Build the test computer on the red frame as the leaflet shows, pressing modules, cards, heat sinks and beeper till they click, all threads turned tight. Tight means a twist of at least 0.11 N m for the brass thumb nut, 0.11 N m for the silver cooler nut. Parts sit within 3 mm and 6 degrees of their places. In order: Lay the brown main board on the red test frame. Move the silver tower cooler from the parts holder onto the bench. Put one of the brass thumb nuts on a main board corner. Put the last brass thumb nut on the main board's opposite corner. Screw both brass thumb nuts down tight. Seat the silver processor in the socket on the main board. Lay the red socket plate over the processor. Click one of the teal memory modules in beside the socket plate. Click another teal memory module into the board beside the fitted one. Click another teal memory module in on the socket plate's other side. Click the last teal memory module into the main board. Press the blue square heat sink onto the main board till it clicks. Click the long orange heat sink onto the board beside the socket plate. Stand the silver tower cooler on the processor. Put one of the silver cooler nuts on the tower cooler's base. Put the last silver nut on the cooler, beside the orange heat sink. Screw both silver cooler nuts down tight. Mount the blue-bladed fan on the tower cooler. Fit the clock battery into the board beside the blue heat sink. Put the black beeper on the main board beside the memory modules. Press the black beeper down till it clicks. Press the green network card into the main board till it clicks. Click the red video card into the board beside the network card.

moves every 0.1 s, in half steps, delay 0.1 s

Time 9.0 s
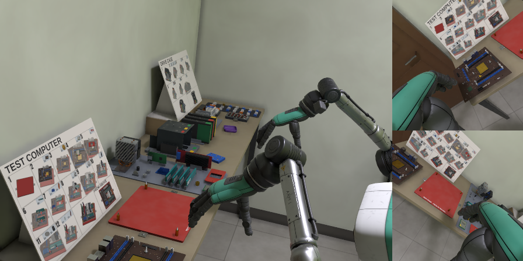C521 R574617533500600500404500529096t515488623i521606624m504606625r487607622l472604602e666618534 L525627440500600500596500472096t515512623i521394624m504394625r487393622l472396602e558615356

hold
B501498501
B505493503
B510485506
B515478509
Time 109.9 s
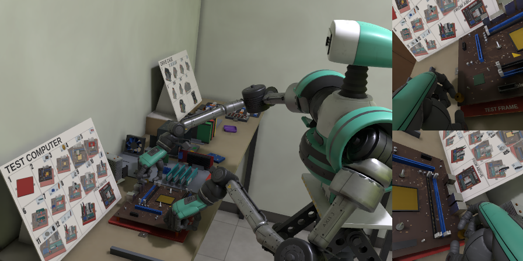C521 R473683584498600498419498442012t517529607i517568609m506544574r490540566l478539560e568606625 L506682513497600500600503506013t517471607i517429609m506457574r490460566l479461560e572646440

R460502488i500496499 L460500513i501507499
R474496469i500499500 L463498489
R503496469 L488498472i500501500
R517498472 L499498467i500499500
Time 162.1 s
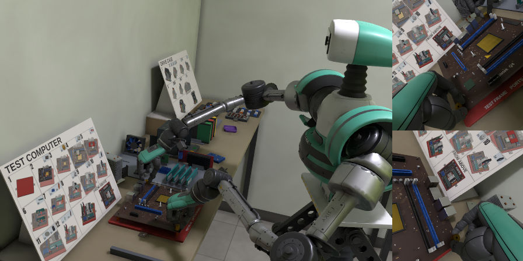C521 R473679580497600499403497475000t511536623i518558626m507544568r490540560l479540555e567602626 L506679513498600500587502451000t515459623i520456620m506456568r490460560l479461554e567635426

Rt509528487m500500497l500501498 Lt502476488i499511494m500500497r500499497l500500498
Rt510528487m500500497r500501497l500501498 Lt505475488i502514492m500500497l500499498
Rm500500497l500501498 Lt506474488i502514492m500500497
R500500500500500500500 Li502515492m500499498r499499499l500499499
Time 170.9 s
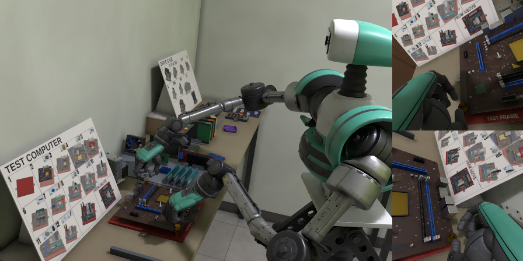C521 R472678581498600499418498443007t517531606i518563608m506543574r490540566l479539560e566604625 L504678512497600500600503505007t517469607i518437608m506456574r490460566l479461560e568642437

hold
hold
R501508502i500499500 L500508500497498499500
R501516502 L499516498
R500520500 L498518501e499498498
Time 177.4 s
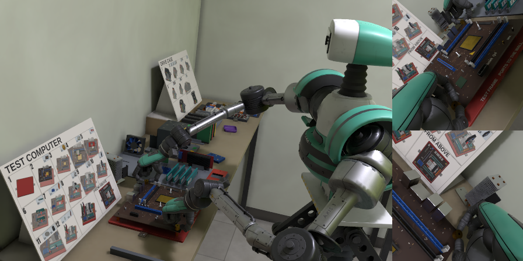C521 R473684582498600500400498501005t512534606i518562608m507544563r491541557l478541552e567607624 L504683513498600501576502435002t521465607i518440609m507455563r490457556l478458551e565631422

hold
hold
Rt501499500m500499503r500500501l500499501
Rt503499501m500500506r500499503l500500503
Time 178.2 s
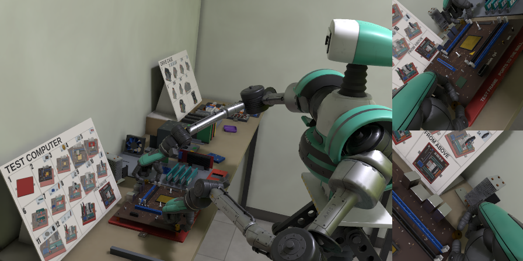C521 R473681581497600500400497501008t516530607i518563608m507543573r490540563l478540556e567606624 L504683513498600501576502435002t520465607i518440609m507455563r490457556l478458551e565631422

R500472500t501500500r500500502
R502480499m500500501r500500502
Rr500500502l500500502
hold
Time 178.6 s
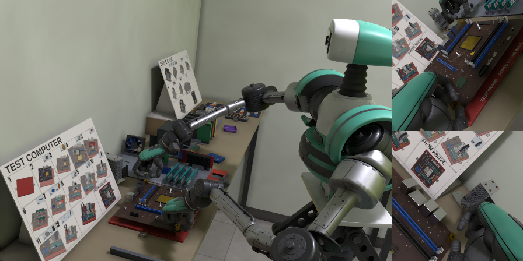C521 R473678581497600500400497501008t517530607i518563608m507543574r490540566l478539559e568605625 L504683513498600501576502435002t520465607i518440609m507455563r490457556l478458551e565631422

Rl501500501
R500498500t500498500i499502500 Lt499482489i504519487
R504486499501498497500t500492501i499508500 Lt499493496i502508496
R512472499502494499500t500491500i499509500 Lt500501500i500499500
R537474501500478500500
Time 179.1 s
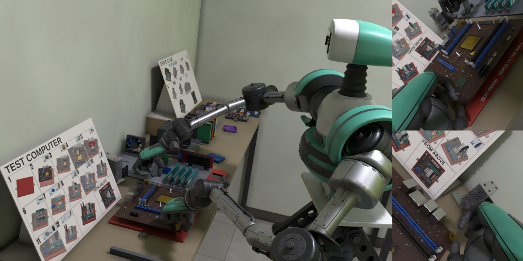C521 R474675581498600500400498499018t517524607i517570608m507544574r490540566l479540559e568603626 L504683512498600501576502435003t521465607i519440609m507455563r490457556l478458551e565631422

R565488507500462500500t499497499 L498498497t499502500i499497500
R586498509499450498500 L498482497500500500500t499503501i499497500
R597504507499444498500 L498464494500502500500t500504501i500497500
R599504507501442497500 L487448470500514500500t500503500i500498500m500500501r500501501l500500501
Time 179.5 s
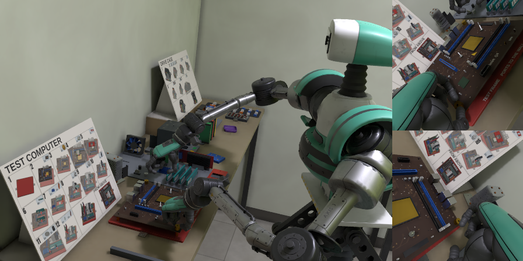C521 R493674583498600500408499461022t516521606i517573608m507544574r490540566l479540559e582599636 L503678511498600501574502433009t521469608i518436609m507455563r490457556l478458551e565630421

R599506507501442497500 L474444440497528499500t499501499i500499499m500501505r500502504l501502503
R599506507499442498500 L461442415497540499500t498500499i500500499m500502507l501502505
R599506507499442498500 L454446401498548497500t498500499i500501499m500502508r500502506l500501503
R601506509501442497500 L451446396501550497500t498500500m500500506r500500504l501502503
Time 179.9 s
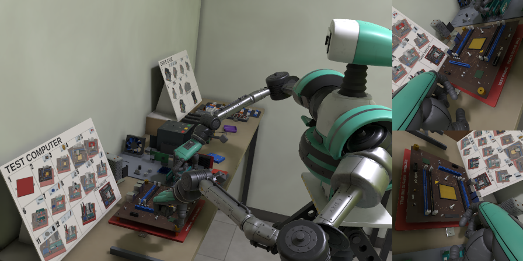C521 R512675585499600500429499430022t516521606i517573608m507544574r490540566l479540559e595593641 L496667495499600499555500417008t519470606i518436608m507457570r490459560l478460555e564618412

R599506507499442496500 L449446397501550497500m500500504r500500504l501502503
R589508507499448496500 L455452405499546498500r500500502
R575510507499456498500 L462458419499540498500r500500502l500500502
R551518504499468498500 L472468437499530498500r500500502
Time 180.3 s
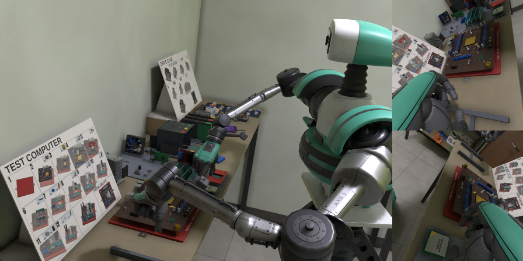C521 R531676586500600500460500408022t516521606i517573608m507544574r490540566l479540559e605590643 L486657475500600499524500403008t518470607i518436608m507457573r490459564l479462558e561612410

R530524501499482498500 L481478457499520498500
R513518501501492497500 L490490478500510500500m500499501l500499501
L495496493500504500500
Ll500500501
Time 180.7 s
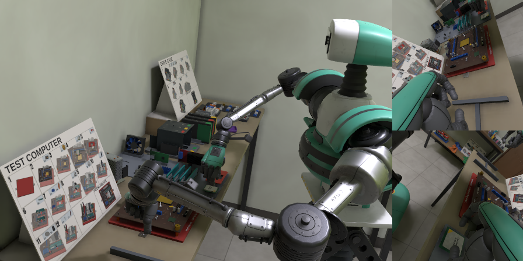C521 R535680586501600501468501405022t516521606i517573608m507544574r490540566l479540559e604590643 L483654469500600500515500401008t518470607i518436608m507456574r490459566l479461559e559610411

hold
R502502499
R500516500498500501500
R500532500497500502500
R500532500 L500500500
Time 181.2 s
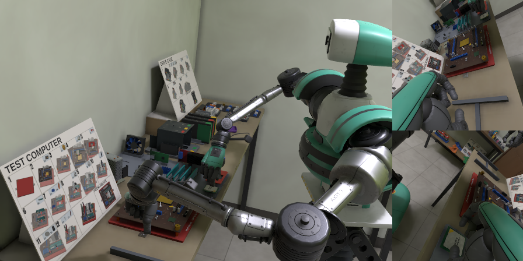C521 R535682586501600500468500405022t516521606i517573608m507544574r490540566l479540559e603592643 L483654469500600499515499401008t518470607i518436608m507456574r490459566l478461560e559610411

R500524500
R500518500
R500512500
R499506498
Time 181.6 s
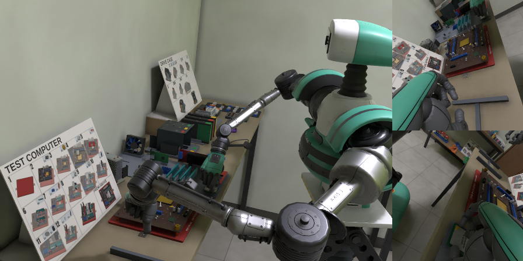C521 R535688586500600499468499405022t516521606i517573608m507544574r490540566l479540559e602593642 L483654469500600499515499401008t518470607i518436608m507456574r490459566l478461560e559610411

hold
hold
Ri499501500
Rt501504501i500496500
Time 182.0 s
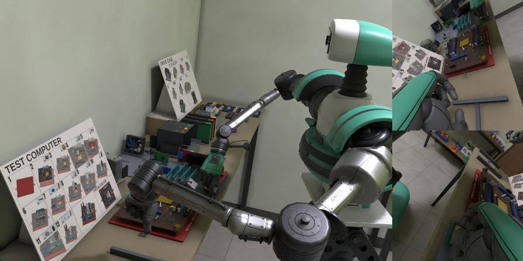C521 R535688586500600499468499405022t516521606i517572608m507544574r490540566l479540559e602593642 L483654469500600499515499401008t518470607i518436608m507456574r490459566l478461560e559610411

Ri500495500
Ri500498500
Rt500501500
Rt500503499i501496498m500500498r500500498l500500499
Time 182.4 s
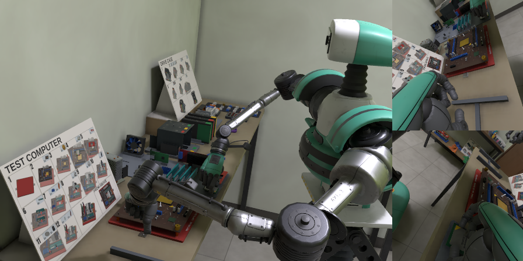C521 R535688586500600499468499405020t517522606i517571608m507544574r490540566l479540559e602593642 L483654469500600499515499401008t518470607i518436608m507456574r490459566l478461560e559610411

Rm500500497r500500497l500500497
Rt500504499m500500497
R503502501i500495499m500500497r500500497l500500498
Rm500500497r500500497l500500498
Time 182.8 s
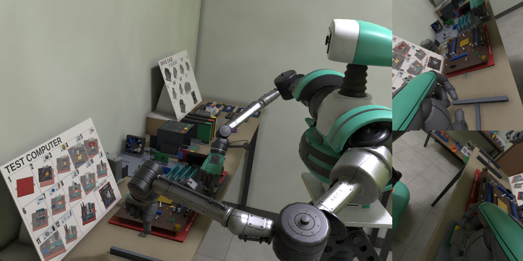C521 R535688586500600499468499405020t517523606i517571607m507544571r490540563l479540557e602593642 L483654469500600499515499401008t518470607i518436608m507456574r490459566l478461560e559610411

hold
Rm500500497r500500497l501501498
R500500500
R500494500m500500497r500501497l500501498
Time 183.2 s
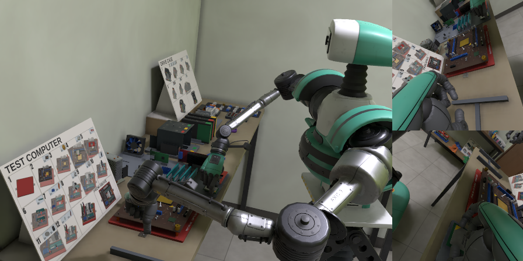C521 R535688586500600499468499405020t516523606i517571608m507544567r491540559l479541554e602593642 L483654469500600499515499401008t518470607i518436608m507456574r490459566l478461560e559610411

R500486500
R500476500i501495498m500500497l500500498
R500474500m500501498r499501498l500501498
R500484500
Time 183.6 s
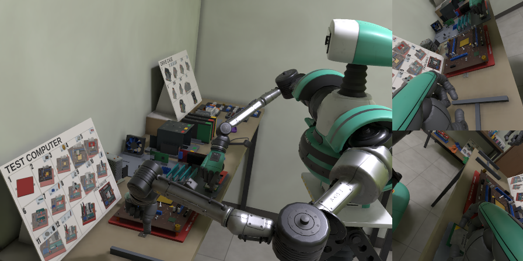C521 R535684586500600499468499405020t517522606i517571608m507544564r490541557l479541552e603592643 L483654469500600499515499401008t518470607i518436608m507456574r490459566l478461560e559610411

hold
Rm500501499r500502499
hold
R500494500
R498480497
R487470487499500498500
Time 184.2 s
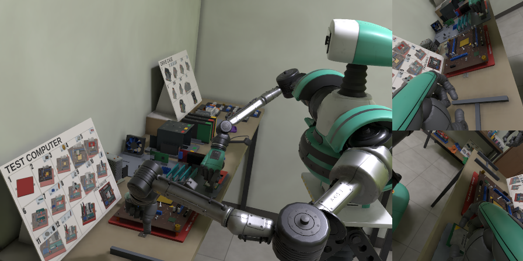C521 R535681586500600499468499405021t517522606i517571608m507545563r490543556l478542551e604591643 L483654469500600499515499401008t518470607i518436608m507456574r490459566l478461560e559610411

R464472472
R440478454499498496500e439520488
R422482439498498494500e415526478
R412484432498496494500e406526469
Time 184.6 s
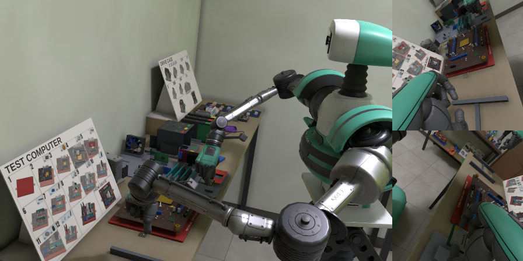C521 R525677579503600498469499405021t517522606i517571608m507545563r490543556l478542551e592595640 L484654469500600499515499401008t518470607i518436608m507456574r490459566l478461560e559611411

R411486430497498495500e404528459
R414486430498498497500e407522452
R414486430498498497500
R420494436498498497500
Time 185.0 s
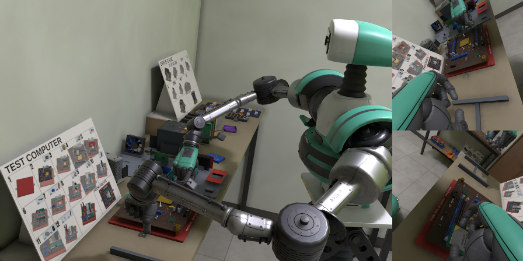C521 R506674564507600496471499404021t517522606i517571608m507545563r490543556l478542551e572600630 L483654469500600499515499401008t518470607i518436608m507456574r490459566l478461560e559611411

R437512451499498498500
R460530469499500498500
R483536485500500500500
R496530498
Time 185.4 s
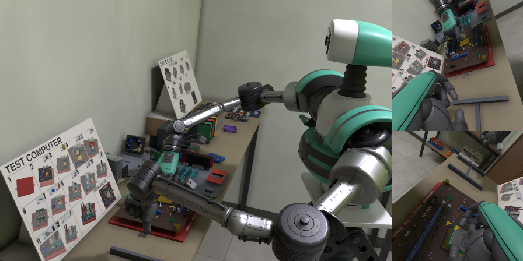C521 R494678554510599495472498404021t517522606i517571608m507545563r490543556l478542551e562605620 L483654469500600499515499401008t518470607i518436608m507456574r490459566l478461560e559611411

R502516503
hold
hold
hold
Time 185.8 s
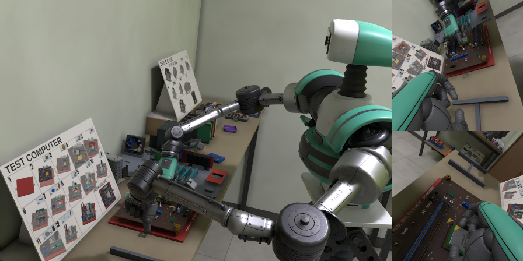C521 R494681554509599496472499404021t517522606i517571608m507545563r490543556l478542551e562606620 L483654469500600499515499401008t518470607i518436608m507456574r490459566l478461560e559611411

R500500500
R500502500499500503500
R500504500498500504500
R500506500
R500508500
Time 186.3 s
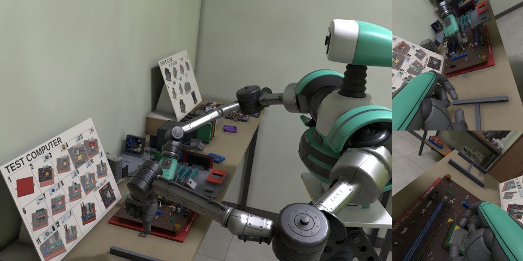C521 R494682554508600495472497404021t517522607i517571608m507545563r490543556l478542551e562606620 L483654469500600499515499401008t518470607i518436608m507456574r490459566l478461560e559611411

R498508501
R498508501
R498506501
R500498500
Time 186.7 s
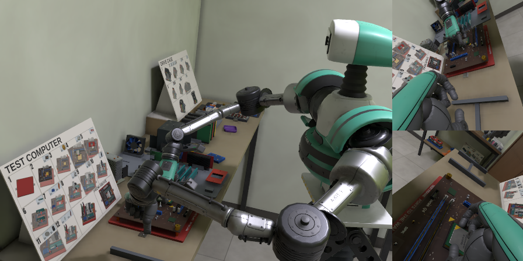C521 R494683554508600495471497404021t518522606i517571608m507545563r490543556l478542551e562607620 L483654469500600499515499401008t518470607i518436608m507456574r490459566l478461560e559611411

R500498500500500500500
R498498501
hold
hold
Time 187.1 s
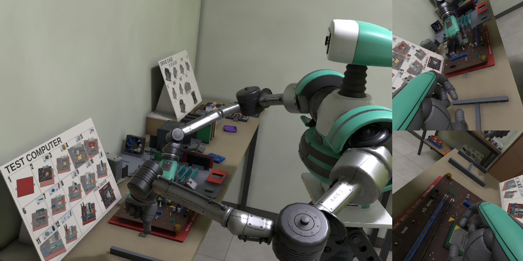C521 R494683554508600495471497404021t518522606i517571608m507545563r490543556l478542551e562607620 L483654469500600499515499401008t518470607i518436608m507456574r490459566l478461560e559611411

hold
hold
R498502501
R498504501
R501506502
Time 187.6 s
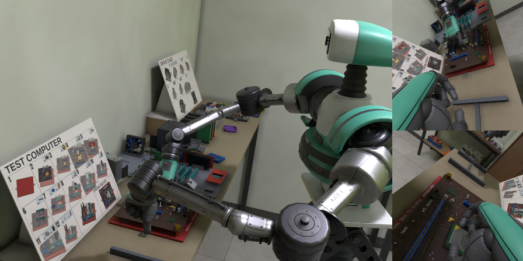C521 R494683554507600495471497404021t518522606i517571608m507545563r490543556l478542551e562607620 L483654469500600499515499401008t518470607i518436608m507456574r490459566l478461560e559611411

R500500500
hold
hold
hold
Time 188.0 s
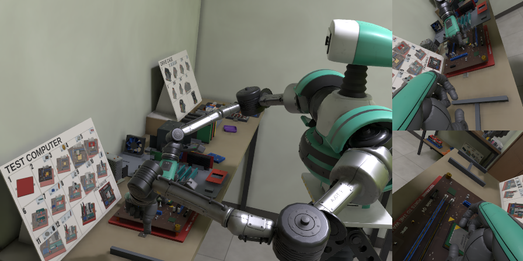C521 R494683554507600495471497404021t518522606i517571607m507545563r490543556l478542551e562607620 L483654469500600499515499401008t518470607i518436608m507456574r490459566l478461560e559611411

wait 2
R499500503t499503499i501497499
Rt500501500i500499500
Rt500499500i500501500
Rt499498500i499502500
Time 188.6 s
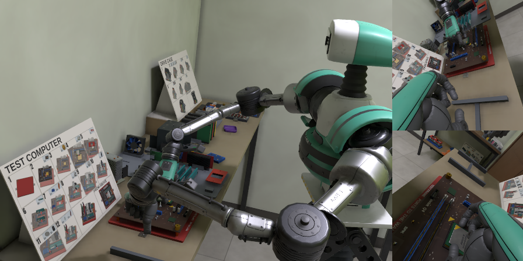C521 R494683554507600495471497404021t519523607i517571608m507545563r490543556l478542551e562607620 L483654469500600499515499401008t518470607i518436608m507456574r490459566l478461560e559611411

Rt499497500
hold
hold
R500498500
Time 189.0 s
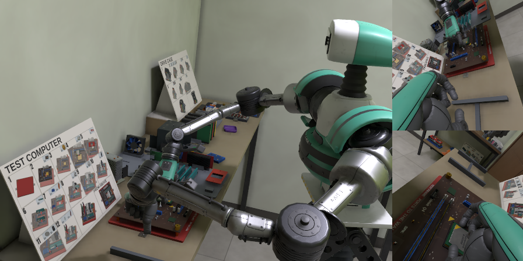C521 R494683554508600495471497404024t519521606i517573608m507545563r490543556l478542551e562607620 L483654469500600499515499401008t518470607i518436608m507456574r490459566l478461560e559611411

R500496500
R500490500t498498500
R500480500
R500472500
R500474500t499500500m500499502r500499501l500499501
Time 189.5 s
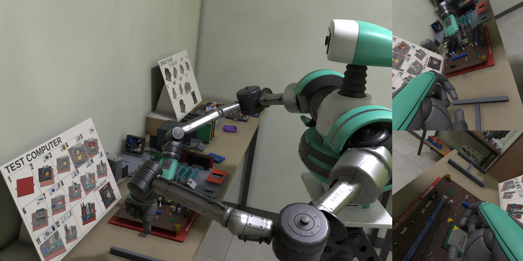C521 R494679554507600495471497404025t517519606i517573608m507545563r490543556l478542551e563606621 L483654469500600499515499401008t518470607i518436608m507456574r490459566l478461560e559611411

Rt500501500m500499505r500499502l500500503
R502496499m500499506r500498506l500498505
Rt500501500i500501500m500500506r500499504l500499503
Rm500500506r500497504l501498505
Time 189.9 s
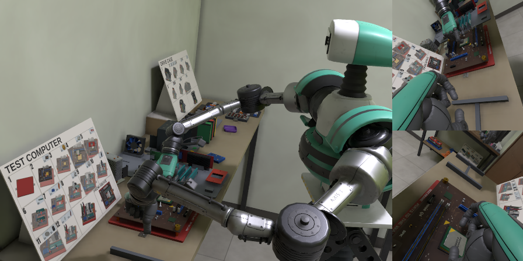C521 R494677554508600495471497404024t517520606i517573608m507544568r490541560l478540555e563605621 L483654469500600499515499401008t518470607i518436608m507456574r490459566l478461560e559611411

R500492500501502502500t500501500i500499500m500500505r500500503l500500503
R503478498505504507500i500499500r500500503l500500502
R503478498507506510500r500500502l501500502
R504496499508506509500r500500502l501500501
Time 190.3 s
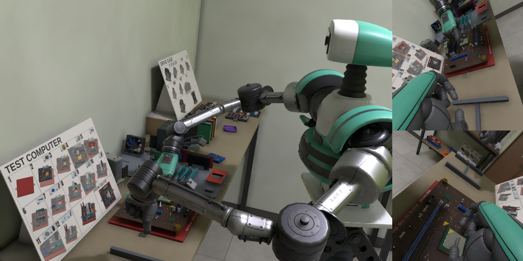C521 R494674554503600498469499405023t517521606i517573608m507544574r490540564l478540558e564603623 L483654469500600499515499401008t518470607i518436608m507456574r490459566l478461560e559611411

R504508499r500500502
R500506500501502502500l500500501
hold
hold
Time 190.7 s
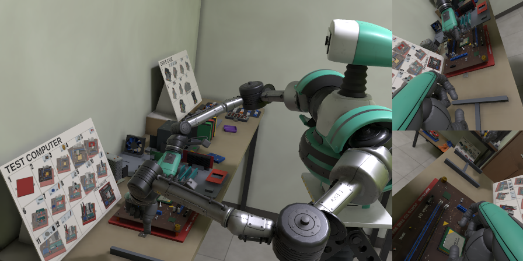C521 R494676554501600500467500406022t517521606i517573608m507544574r490540566l479540560e564603624 L483654469500600499515499401008t518470607i518436608m507456574r490459566l478461560e559611411

hold
R500516500501500502500
R500532500499500503500
R500534500
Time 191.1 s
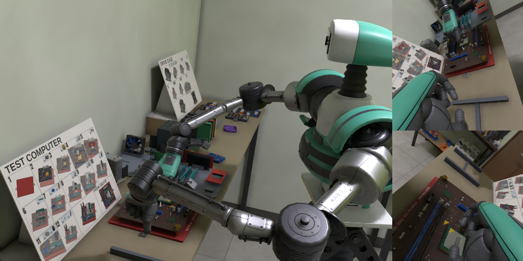C521 R494679554500600500467500406022t517521606i517573608m507544574r490540566l479540560e564604623 L483654469500600499515499401008t518470607i518436608m507456574r490459566l478461560e559611411

R500526500
R500516500
R501512502
hold
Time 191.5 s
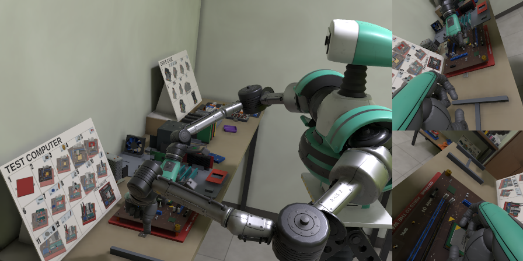C521 R494683554500600499467499406022t517521606i517572607m507544574r490540566l479540560e564606622 L483654469500600499515499401008t518470607i518436608m507456574r490459566l478461560e559611411

hold
Ri500501501
hold
Rt500503500i500498501
Rt500505500i500496501
hold
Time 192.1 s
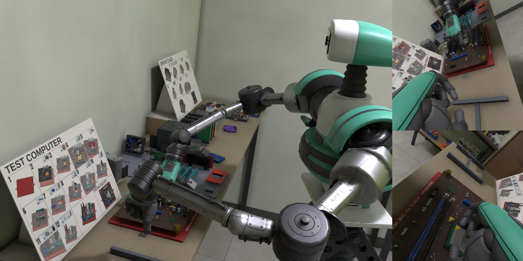C521 R494683554500600500467500406020t517522606i517571608m507544574r490540566l479540560e564606622 L483654469500600499515499401008t518470607i518436608m507456574r490459566l478461560e559611411

R500502500t500500499i500499500
Rt500502499i500497499m500499499r500500499l500500499
Rt500505498i501495498m500500497r500500497l501500497
Rt500505499
Rm500500497r500500497l501500497
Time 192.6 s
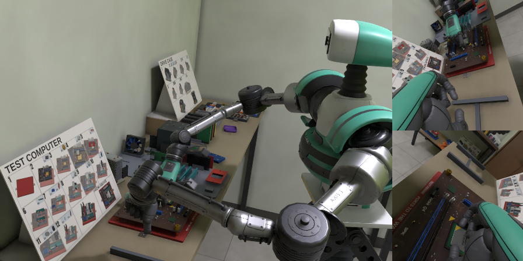C521 R494683554500600500467500406020t517522606i517571607m507544571r490540563l479540557e564606622 L483654469500600499515499401008t518470607i518436608m507456574r490459566l478461560e559611411

Rm500500497r500500497l500500498
Rm500500497l500500498
Rm500500497r500500497l500500498
hold
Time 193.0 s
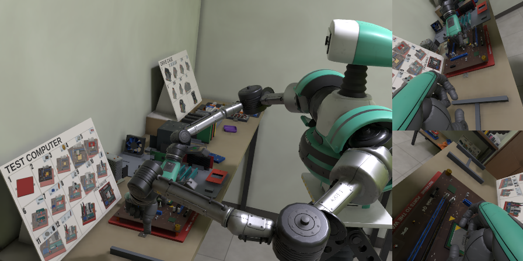C521 R494683554500600500467500406020t517522606i517571607m507544568r490540560l479540555e564606622 L483654469500600499515499401008t518470607i518436608m507456574r490459566l478461560e559611411

R500496500m500500497r500501497l500501498
R500488500e501488504
R500476500m500500497l500501498e499482506
R502472499m500501498r499501499l500501498
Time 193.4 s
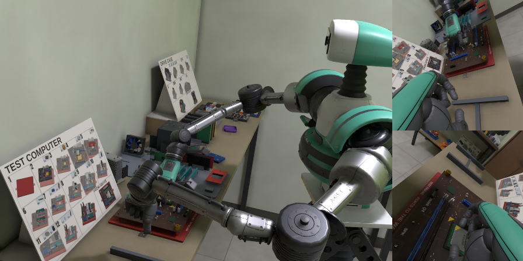C521 R494680554500600500467500406020t517522607i517571608m507544564r490541557l478541552e564604623 L483654469500600499515499401008t518470607i518436608m507456574r490459566l478461560e559611411

R502480499
hold
Rr500501499
hold
hold
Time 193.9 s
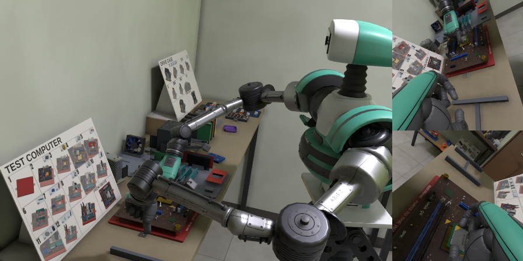C521 R494679554500600500467500406021t517522607i517571608m507545563r490542556l478542551e564603623 L483654469500600499515499401008t518470607i518436608m507456574r490459566l478461560e559611411

R500496500499502496500
R498496501500502493500
R497506499
R499514498
